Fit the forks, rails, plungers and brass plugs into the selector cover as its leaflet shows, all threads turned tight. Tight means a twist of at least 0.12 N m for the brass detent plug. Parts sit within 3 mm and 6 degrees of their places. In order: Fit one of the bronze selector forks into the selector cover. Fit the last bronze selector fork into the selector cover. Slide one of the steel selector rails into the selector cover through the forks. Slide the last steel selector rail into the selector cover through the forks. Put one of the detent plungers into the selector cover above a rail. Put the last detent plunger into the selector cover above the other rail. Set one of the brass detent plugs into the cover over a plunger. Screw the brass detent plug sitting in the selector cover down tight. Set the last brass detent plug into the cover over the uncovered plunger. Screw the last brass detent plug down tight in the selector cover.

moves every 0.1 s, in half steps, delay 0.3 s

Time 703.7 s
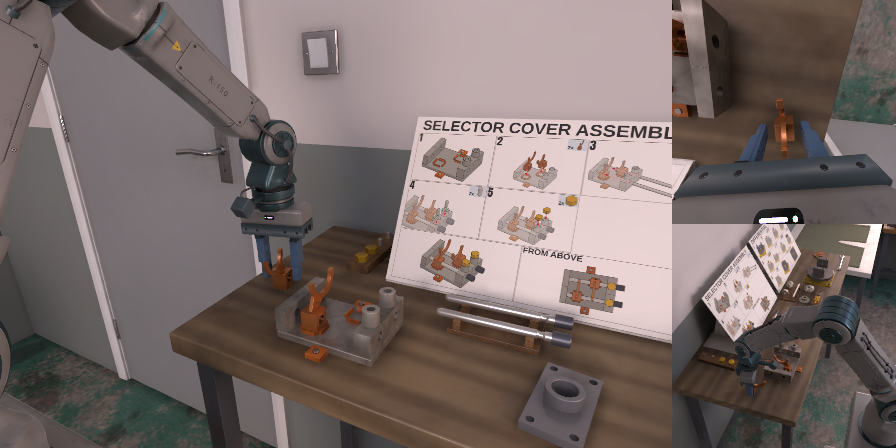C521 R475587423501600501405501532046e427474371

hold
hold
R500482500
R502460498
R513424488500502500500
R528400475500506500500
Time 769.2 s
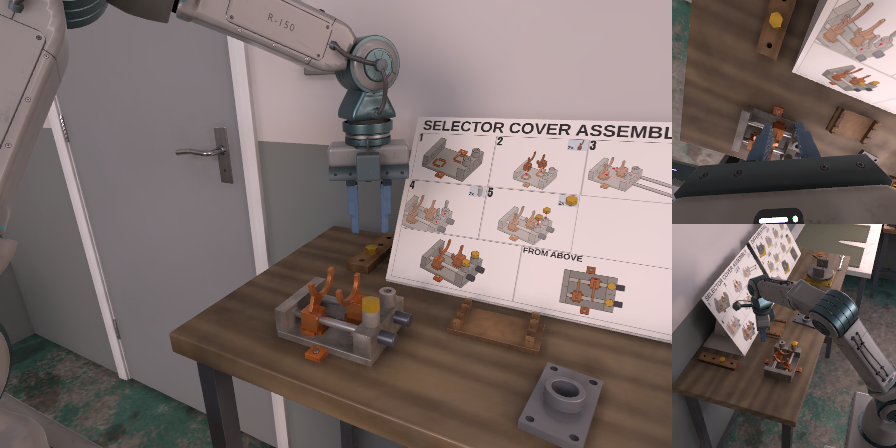C521 R512561406501600501600499501033e435475371

R506512579500412500500
R504516578500412500500
R504524578500412500500
R505534575502414500500
R504542566502422500500
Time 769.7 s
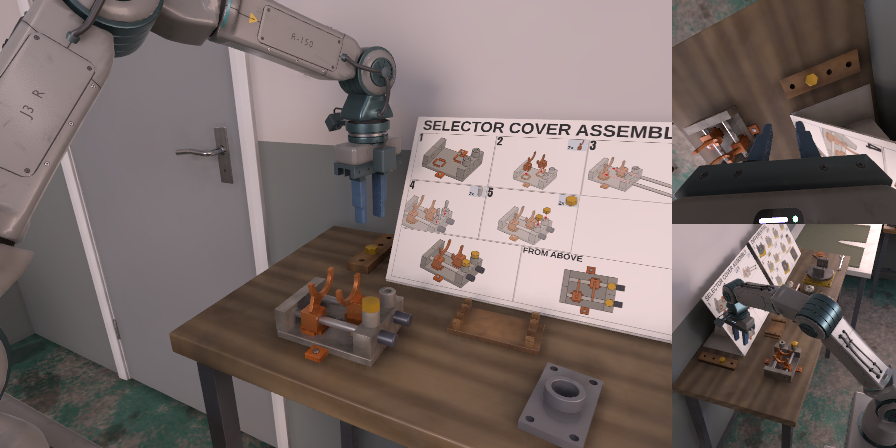C521 R514564429501600500562499578033e444484379

R504550550500440500500
R501552535500460498500
R500544518500478498500
R498532508
R500516502502498500500
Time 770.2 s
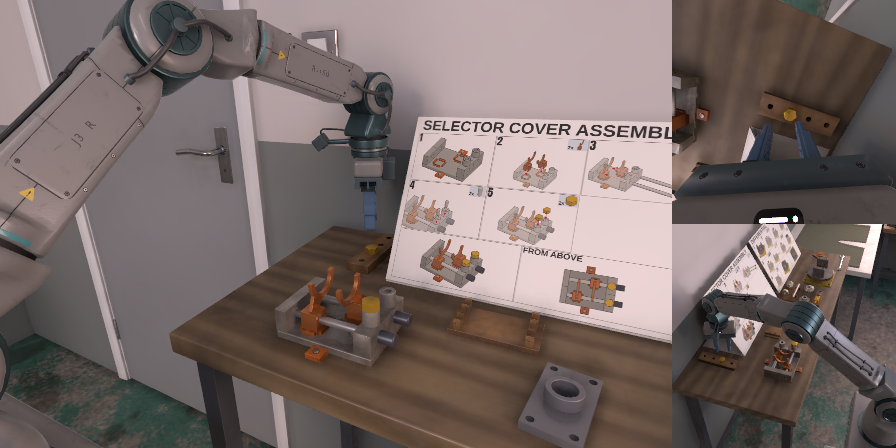C521 R515574443500600500509500600033e451494385

R500506500
hold
hold
hold
R502516500
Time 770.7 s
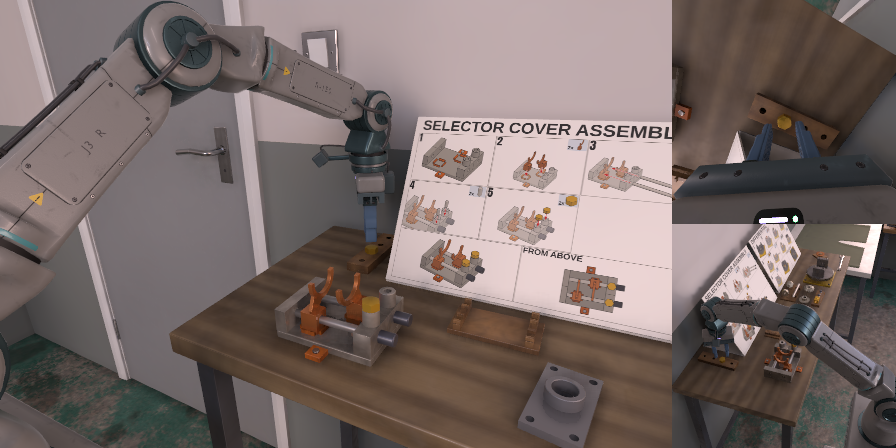C521 R515580445501600501502499600033e453497387

R504532501498500502500
R502540500
R500530500
R498516498
hold
hold
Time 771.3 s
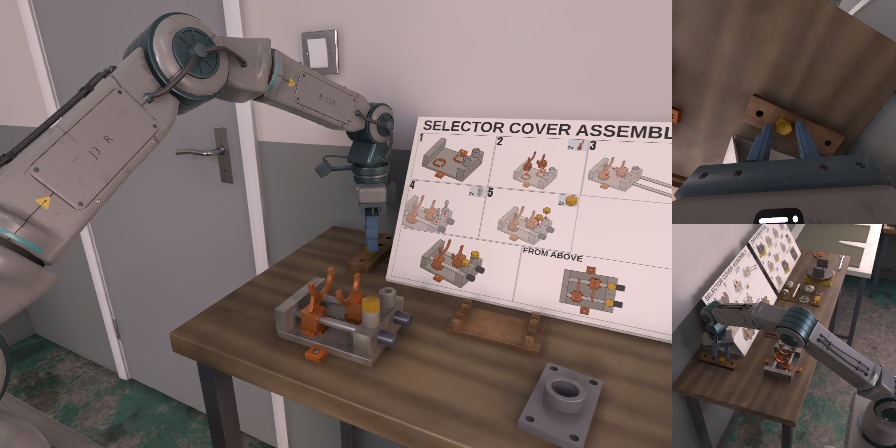C521 R516586445500600500502500600033e454500388

R500500500500500500467
hold
hold
hold
hold
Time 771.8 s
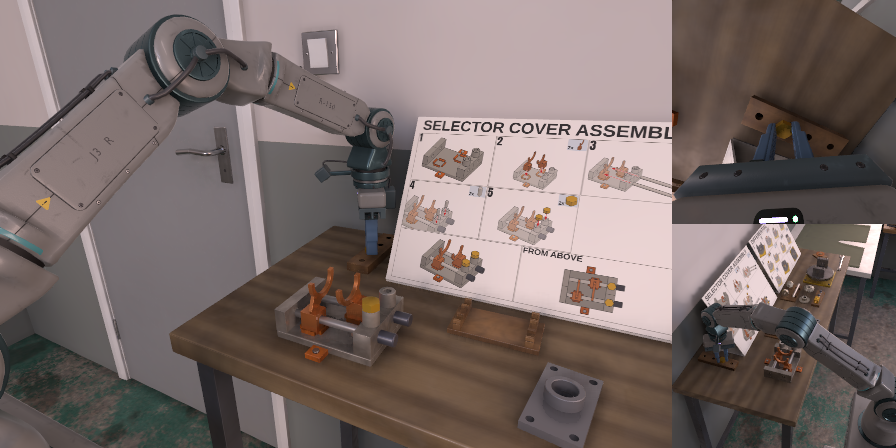C521 R516587445500600500502500600021e454501388

hold
R502482500e492496500
R502462500
R500436500
R499422496500494500500
R499426485500474500500
R500442471500450500500
R503464458500428500500
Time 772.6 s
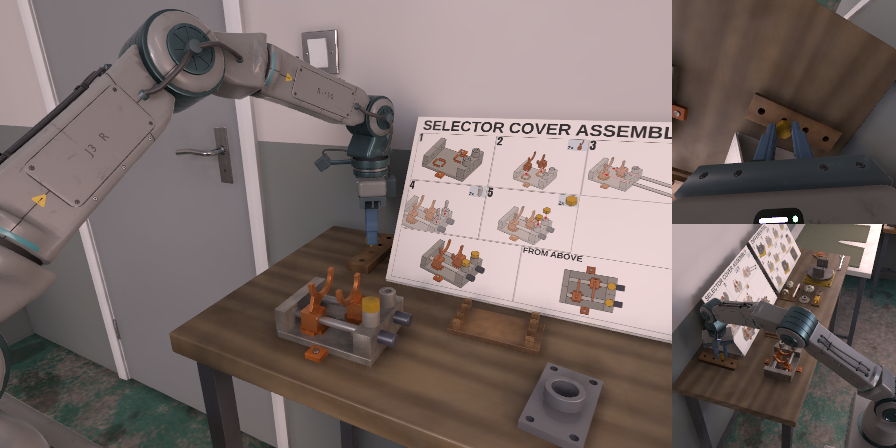C521 R516578445500600500502500600021e452497386

R502480449500416500500
R501490447500412500500
R501494447500410500500
R503496447498410500500
R502496449498410500500
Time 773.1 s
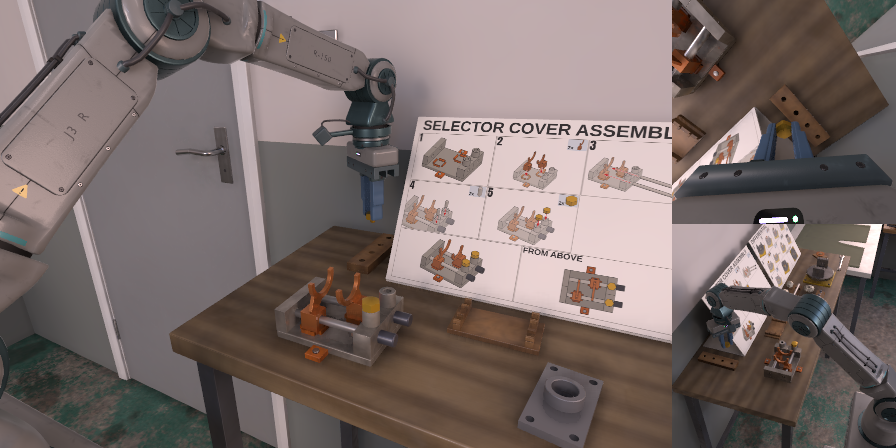C521 R516567436501600501448500586021e453486376

R501496449500410500500
R501494447500410500500
R501494447500410500500
R501496449500410500500
R501496449498412500500
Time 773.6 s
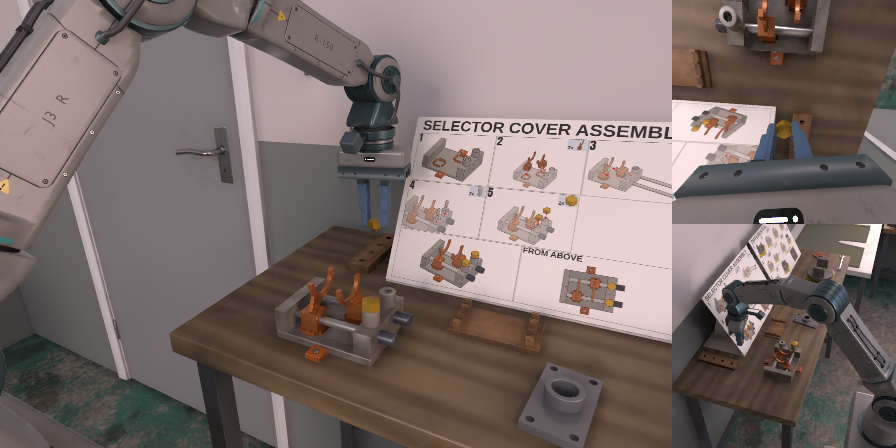C521 R516566424501600501404501529021e454480367

R502496449498412500500
R502496449500410500500
R501496447500410500500
R501494447500410500500
R501494449498410500500
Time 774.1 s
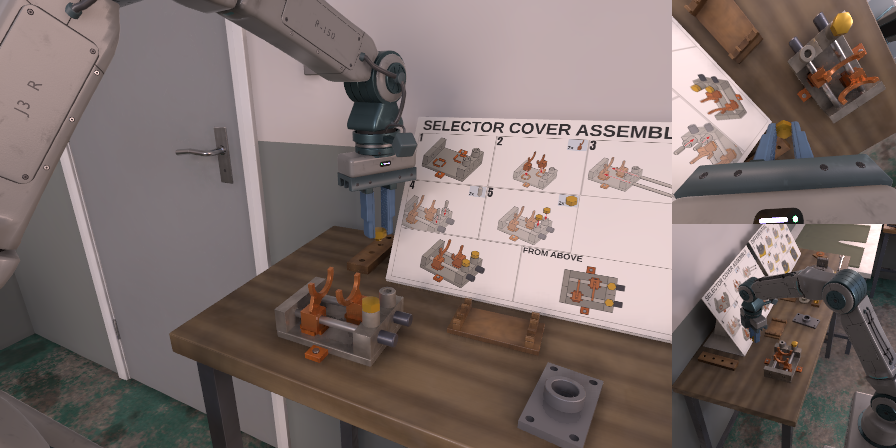C521 R516565410501600501413502451021e455474355

R502496449498410500500
R502496449500410500500
R501500449500412500500
R500506451500416500500
R500518459500430500500
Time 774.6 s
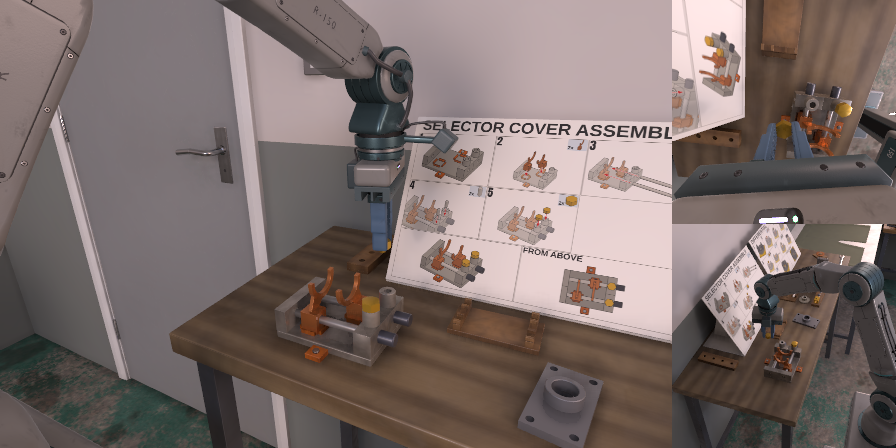C521 R516564397502600501476501403021e455470344

R500528469500446500500
R502530482500466500500
R500524492500484500500
R498514498
hold
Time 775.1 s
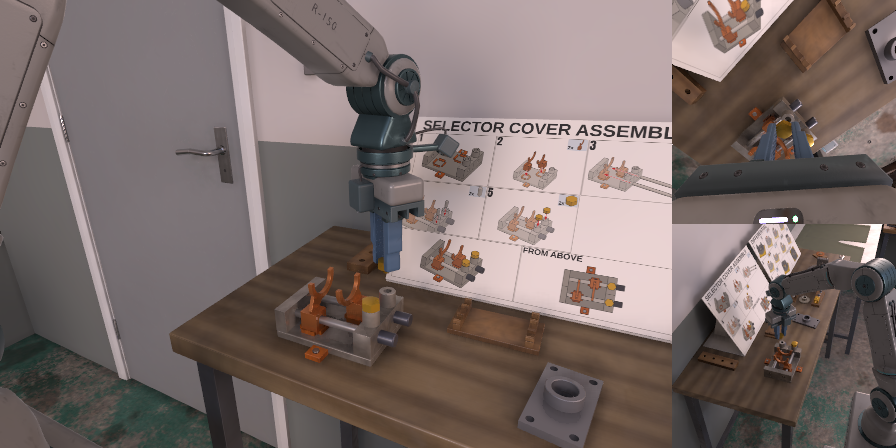C521 R516567385502600501542501409021e455468336

R500500500
hold
hold
hold
R500510500498500500500
R500520500
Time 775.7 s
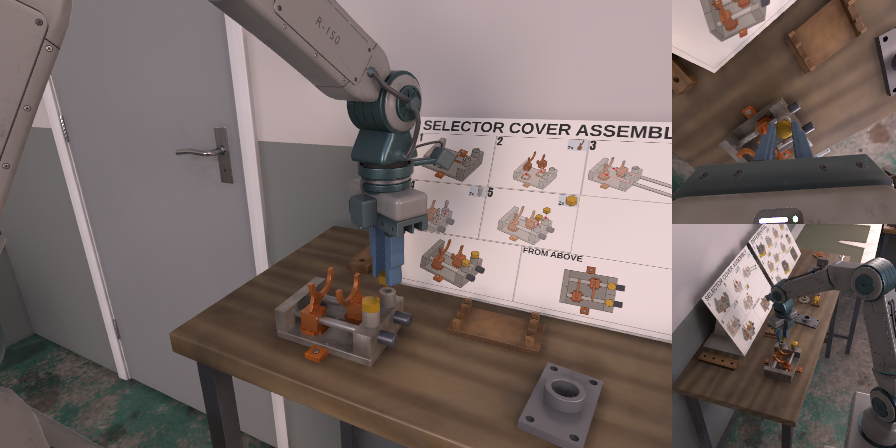C521 R516570384502600501548500413021e456468336

R500516500
hold
hold
R500502500500532500500
R500502500500568500500
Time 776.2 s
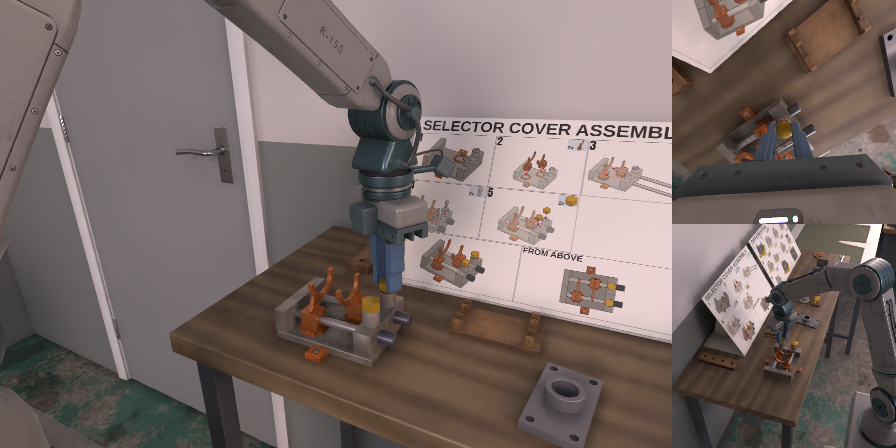C521 R517573384502600501548500413021e457469336

R500502500500598500500
R500502500500614500500e482498525
R500502500500622500500
R500500500500624500500
R500500500502626500500
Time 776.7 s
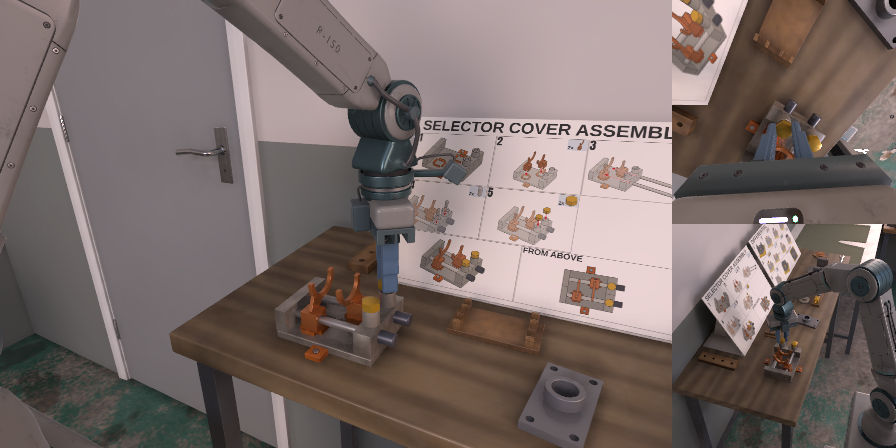C521 R517573384501600500488501401021e455469340

R500500500502626500500
R500500500500624498500
R500500500500624498500
R500500498502624498500
R500500498502622498500
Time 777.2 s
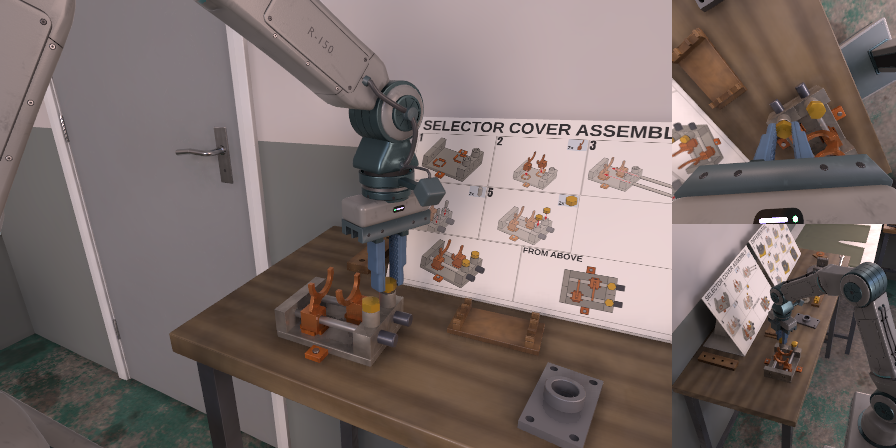C521 R517573384501600500410501457021e452469344

R500500498500622498500
R500500498500624500500
R500500498502624500500
R500500498500624498500
R500500498500624498500
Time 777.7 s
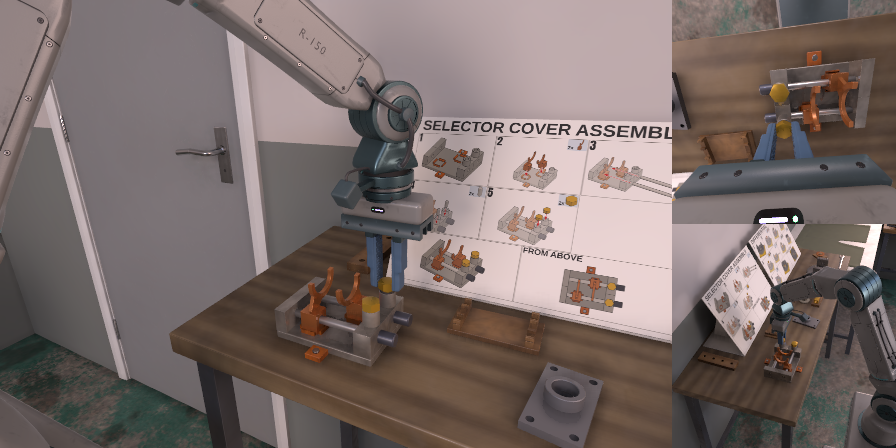C521 R516573384501600500421501562021e449469350

R500500498502624500500
R500498498502624498500
R500498498500624498500
R500498498500622498500e481510533
R500498498502622498500
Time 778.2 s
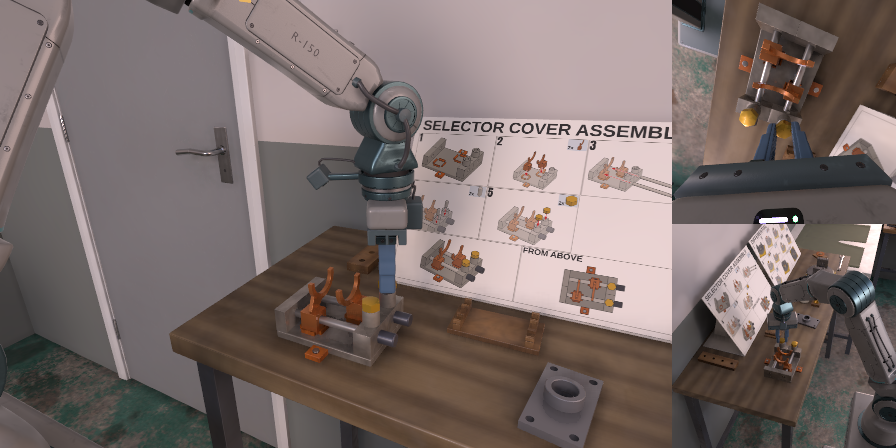C521 R516573384501600500532499595021e445470357

R502498498502624498500
R502498498502624498500
R502498498500624498500
R502496498500624498500
R502496498502622498500
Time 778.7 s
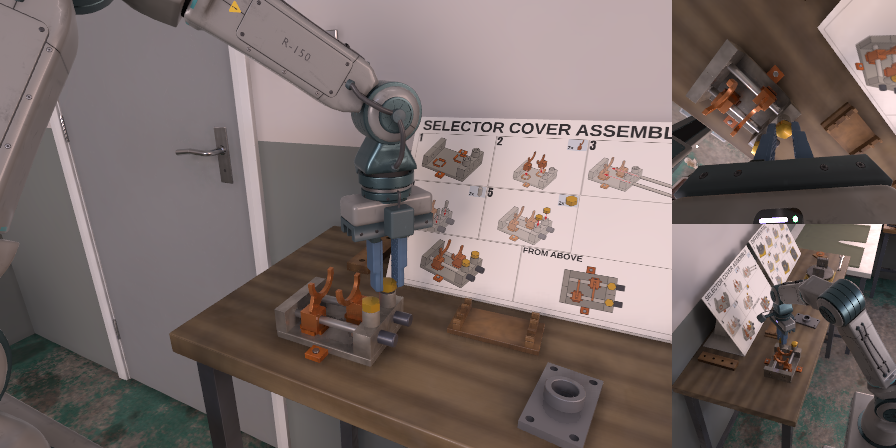C521 R516574384501600501597499524021e441473363

R502496498502618498500
R502496498500596498500
R502496498500568498511
R502496498500536498500
hold
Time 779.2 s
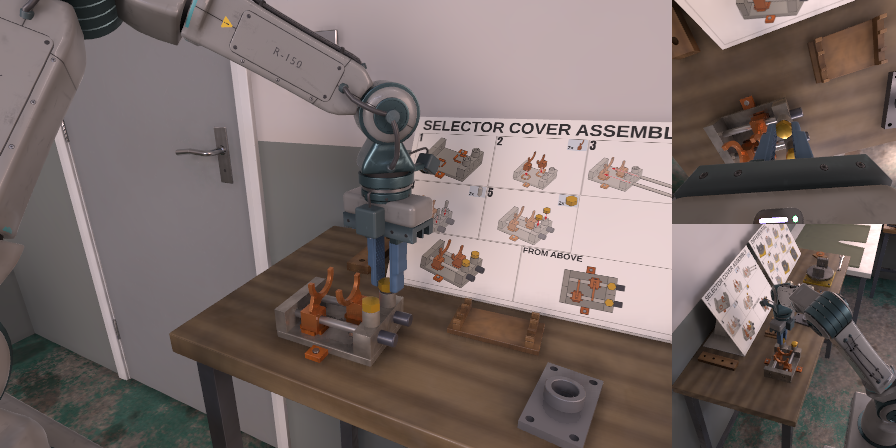C521 R516574384501600501567500426021e437477373

hold
hold
hold
R500500500500466500500
R500500500500432500500
R500500500498402502500
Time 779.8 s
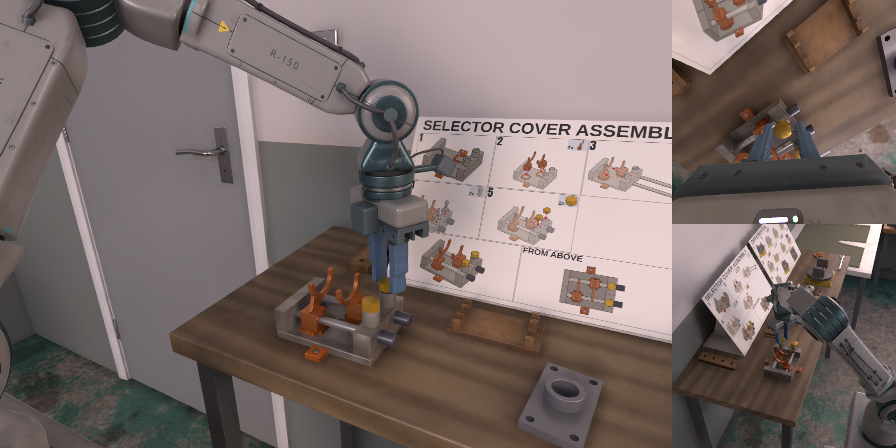C521 R517573384502600500548500413032e435479376

R498500500498386502500
R500500500500378500500
R500500498500378500500
R500500500498378500500
R500500502498376500500
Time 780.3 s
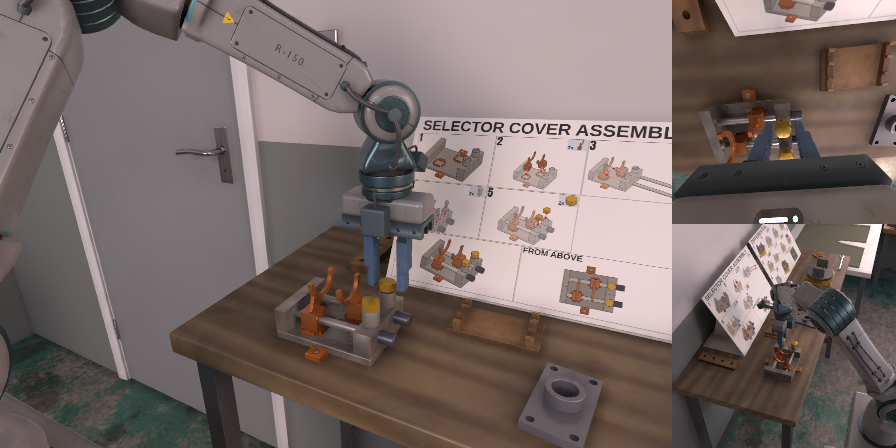C521 R517573384501600500591499459032e438475370

R500500500500376502500
R500500498500378502500
R500500500500378502500
R498500502500376500500
R498500500500376500500e510496482
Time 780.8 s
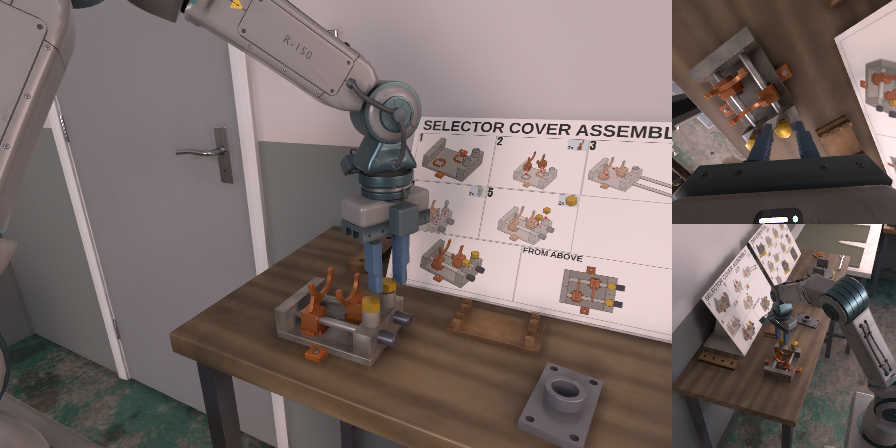C521 R517573384501600500577499564032e443471360

R500502500498376500500
R500500500498376500500
R500500500500378500500
R500500500500378502500
R500500500500376502500
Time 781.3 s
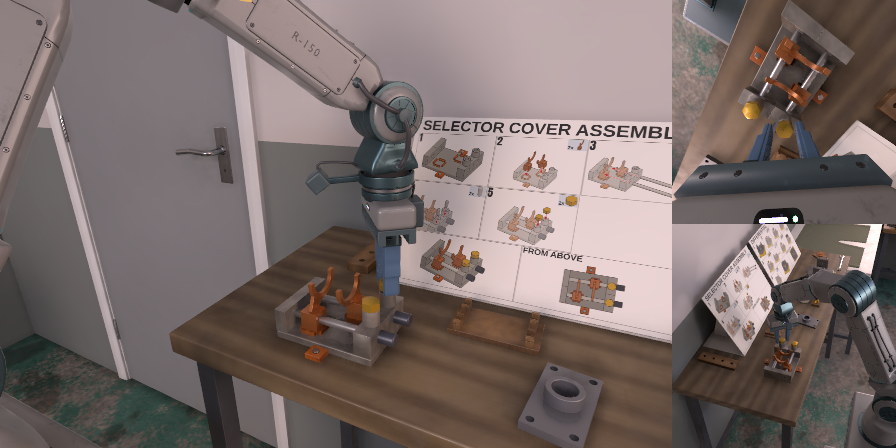C521 R516573384501600500477500597032e446470354

R500500500500376500500
R498500498500378500500
R498500500500378500500
R500500502500376500500
R500500500500376500500
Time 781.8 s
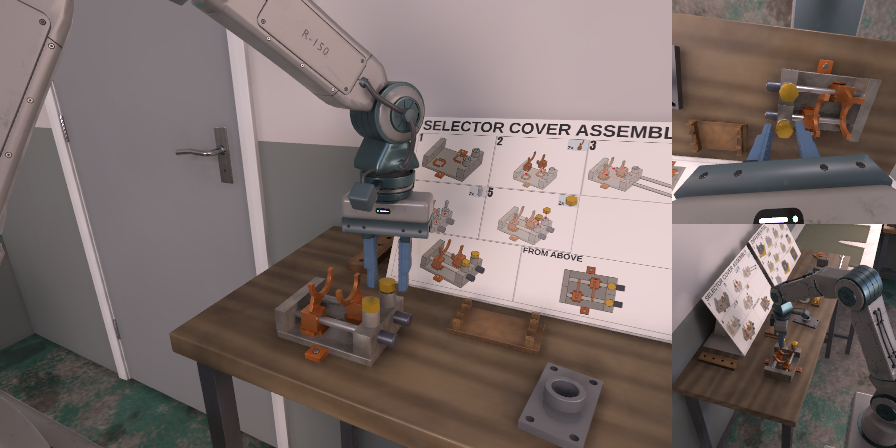C521 R517573384501600501403501522032e450469348

R500500500500376500500
R500500500500378500500
R500500500500378500500
R500500500500376500500
R500500500500380500500
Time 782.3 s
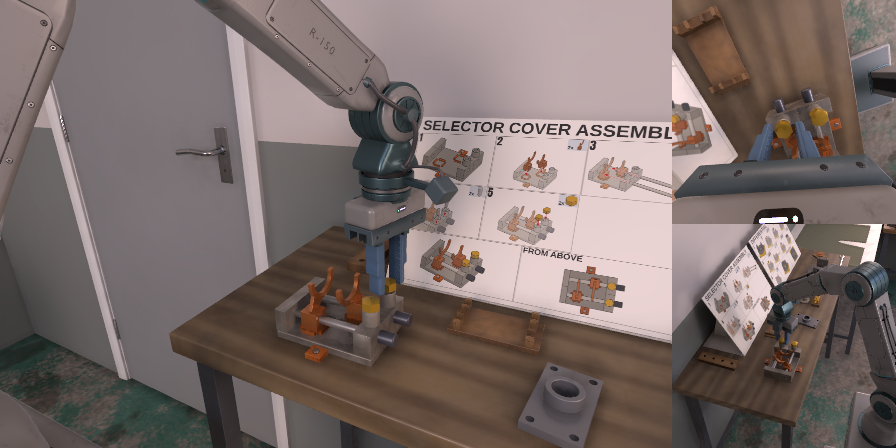C521 R516573384501600501437501422032e454469342

R500500500500404500500
R500500500500434500468
R500500500500466500500
hold
hold
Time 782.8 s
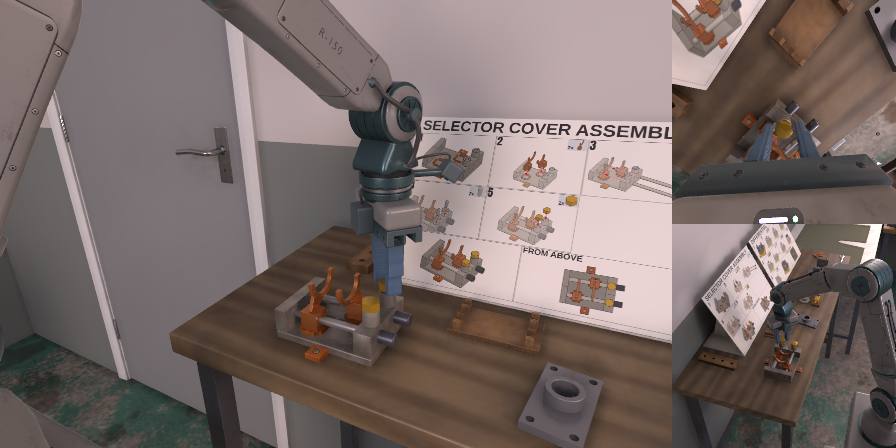C521 R517573384501600500535500406032e457469337

R500500500500500500500
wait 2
R500500500500534500500
R500500500500568500500
R500500500500598500500
R500500500500614500500
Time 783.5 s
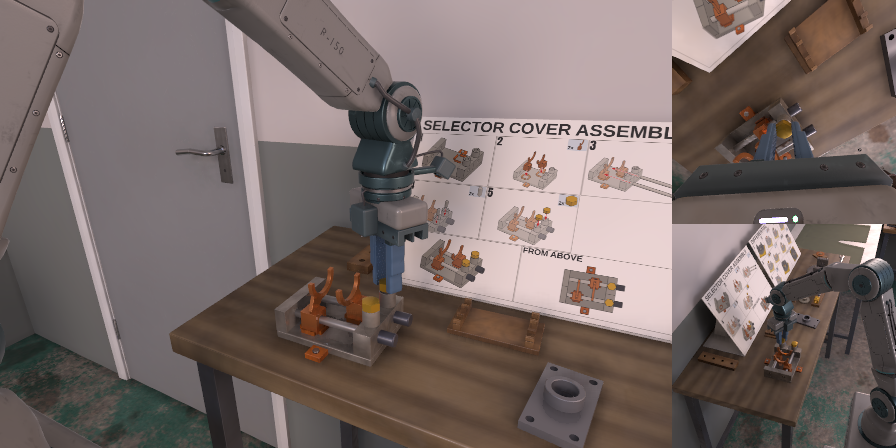C521 R517573384501600500547500412021e457469337

R500500500500622500500
R500500500500622500500
R500500500500622500500
R500500500500624500500
R500500498500624500500
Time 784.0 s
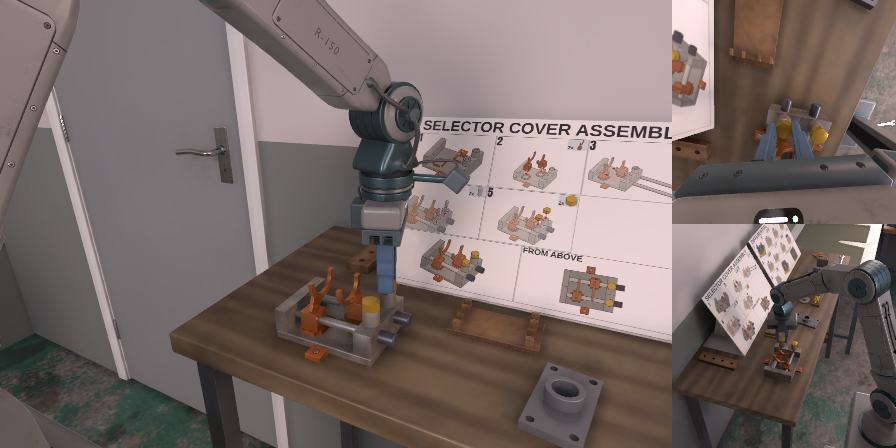C521 R516573384501600500466501406021e455469341

R500500498500624500500
R500500498498624500500
R500500498498624500500
R500500498500624498500
R500500498500622498500e482502527
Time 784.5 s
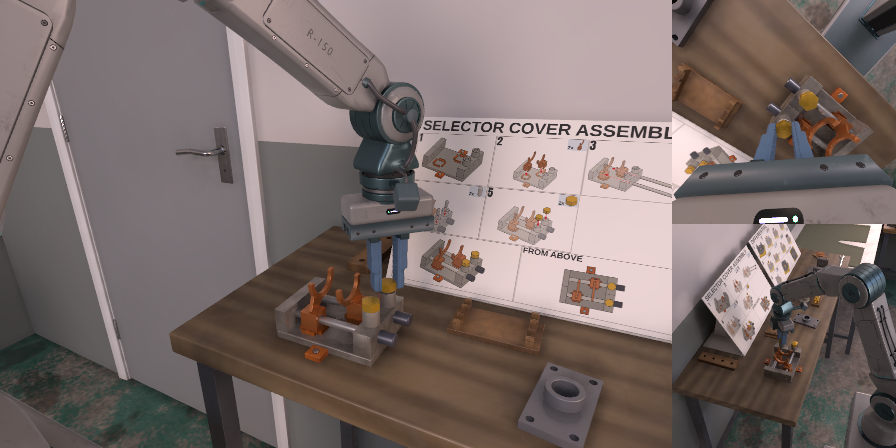C521 R516573384501600501401501489021e452469346

R500500498500622500500
R500500498498624500500
R500498498500624500500
R500498498500624500500
R500498498498624500500
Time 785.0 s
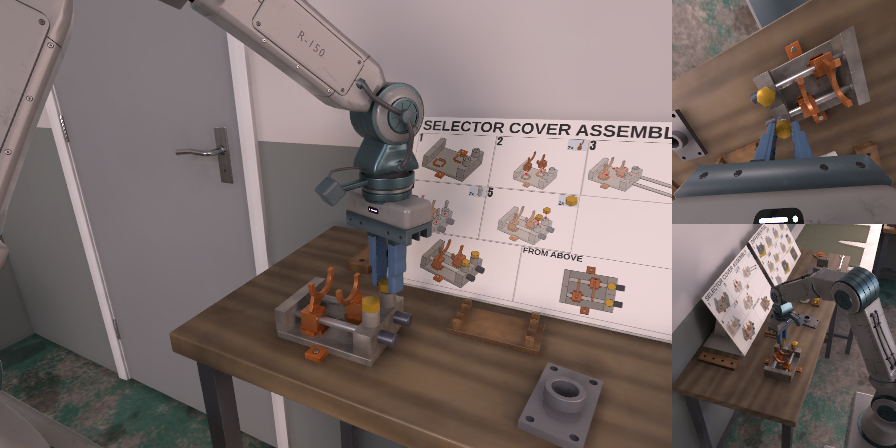C521 R516574384501600501446500584021e448470352

R500498500500624498500
R500498500500622498500
R500498498500622500500
R500498498500624500500
R500498498500624498500
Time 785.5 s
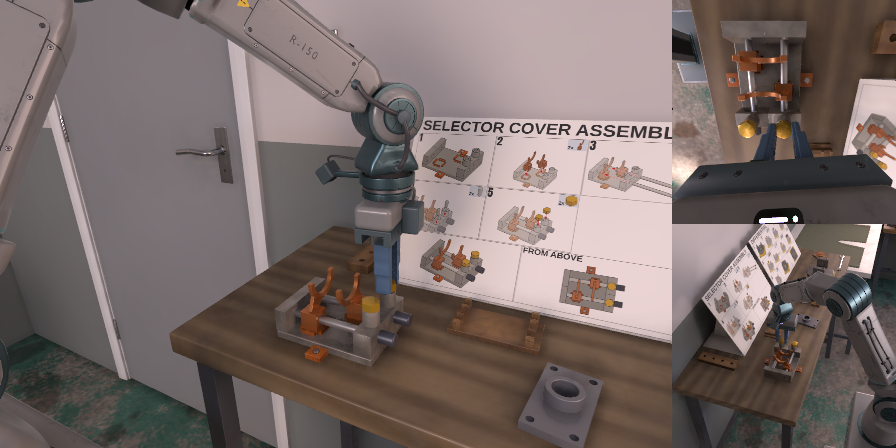C521 R516574384501600501552499585021e444471359

R502496498500624498500
R502496498500624500500
R502496498500622498500
R502496500500618498500
R502496500500596498500e482522539
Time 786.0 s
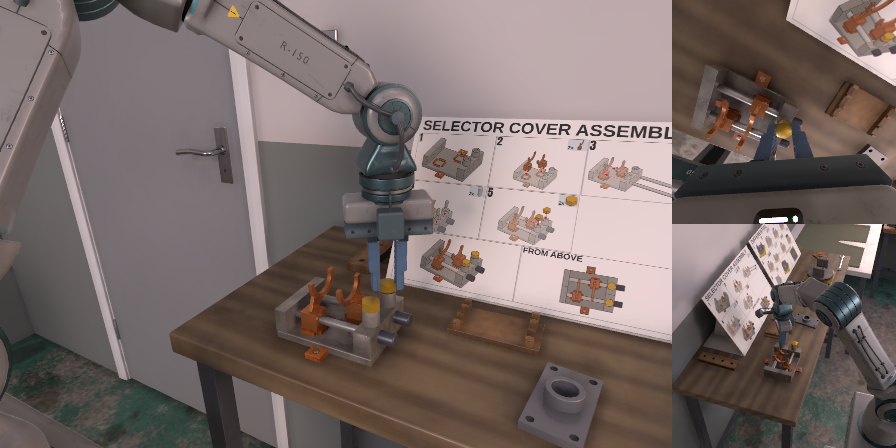C521 R516574384500600500600500491021e440474367

R502496500500566498511
R502496498500534498500
hold
R500500500500502500500
hold
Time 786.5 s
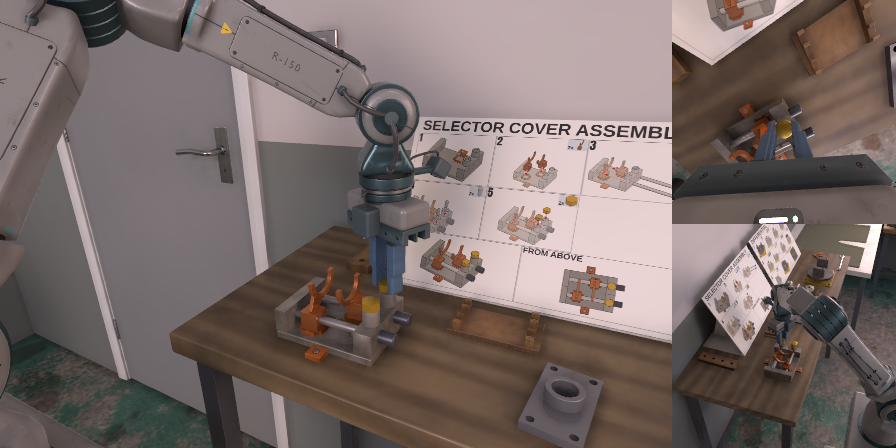C521 R516574384500600500553500416023e436479376

hold
hold
R500500500498466500500
R500500500498432500500
R500500500500402500500
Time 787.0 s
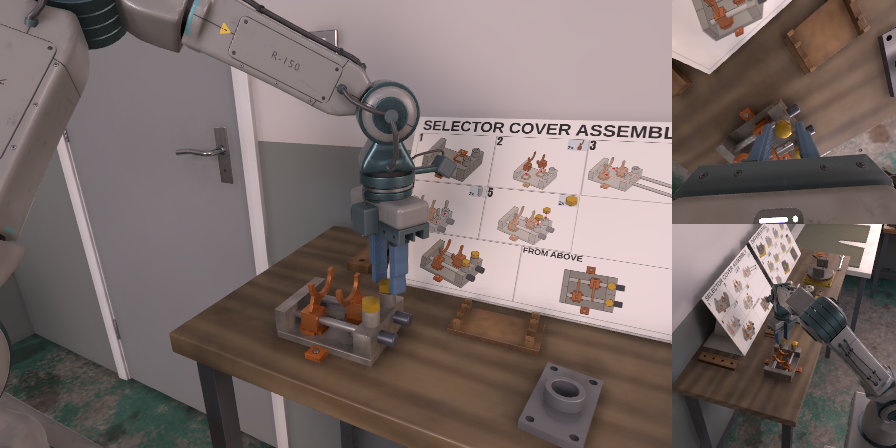C521 R517574384501600501549500413032e435479377

R498500498500386502500
R498500498500378502500
R500500500500378500500
R500500500500378500500
R500500500500376500500
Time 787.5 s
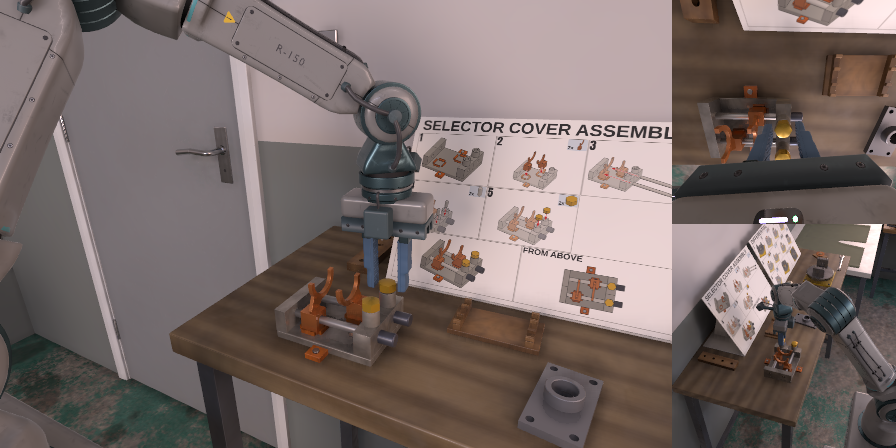C521 R516574384501600500595499469032e438476370

R500500500500376500500
R500500500500378500500
R500500500498378502500
R500500500498376502500
R500500500500376500500
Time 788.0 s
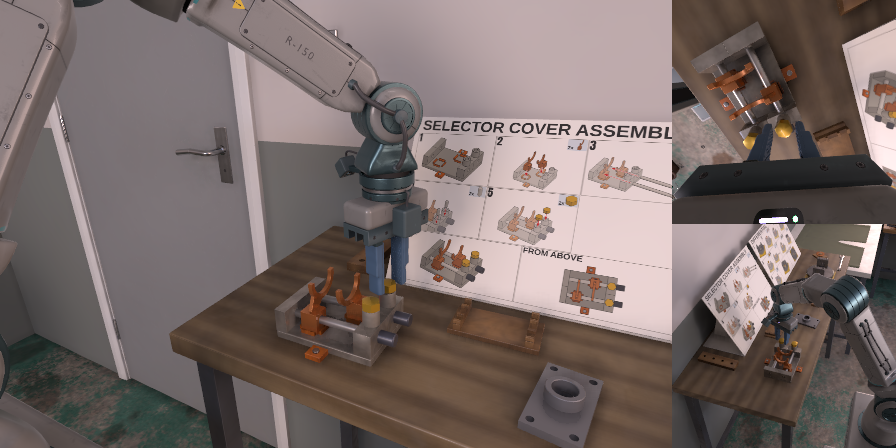C521 R517574384501600501570499572032e443471361

R498500500500376500500
R500500500500378500500
R500502500500378502500
R500500500500376502500
R500500500500376500500
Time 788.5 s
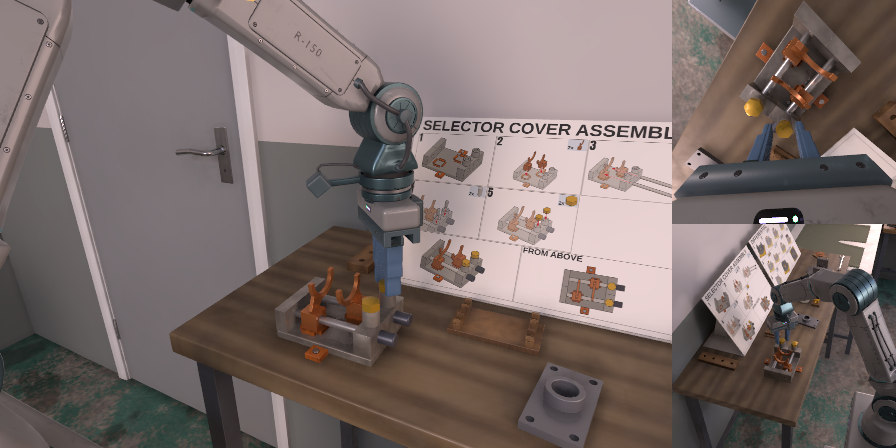C521 R516574384501600500456500590032e448469352

R500500500500376500500
R498500500500378500500
R500500500500378500500
R500500500500376500500e509500486
R500500500500376500500
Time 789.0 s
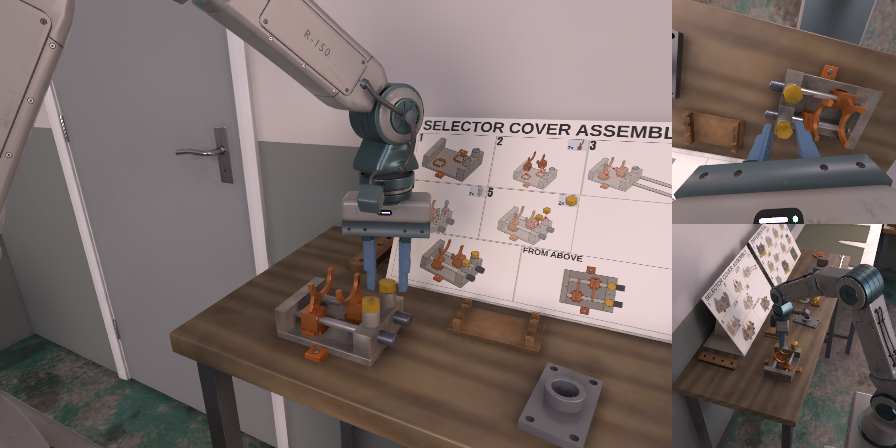C521 R517574384501600500401501511032e451469348

R500500500500376500500
R500500500500378500500
R500500500500378500500
R500500500500376500500
R500500500500382500500
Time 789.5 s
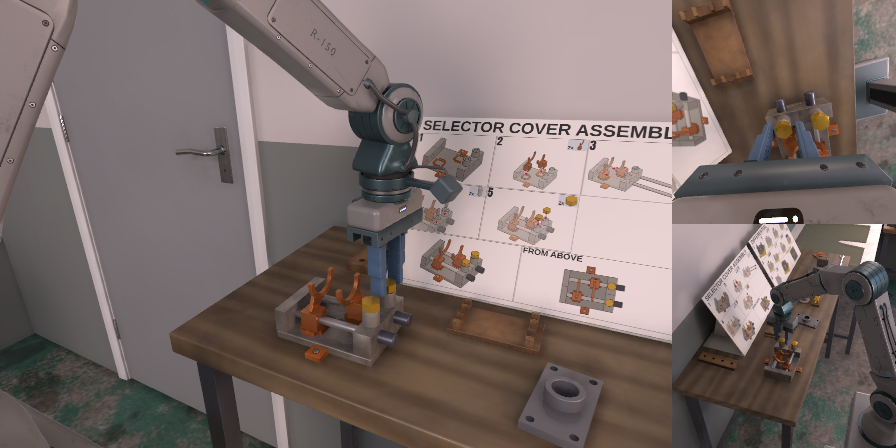C521 R517574384501600500446501416032e454469343

R500500500500404502500
R500500500500432502468
R500500500500464500500
hold
hold
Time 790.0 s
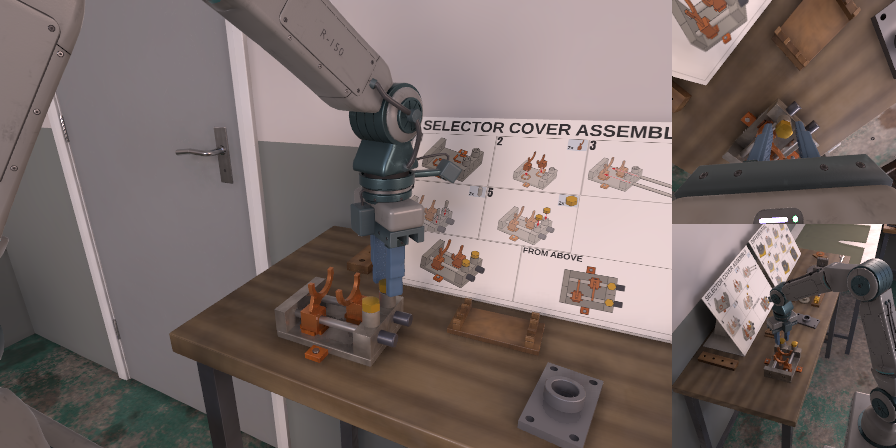C521 R517574384501600500540500408031e457469338

hold
hold
R498500500500532500500
R498500500500564500500
R500500500500592500500
R500500500500608500500
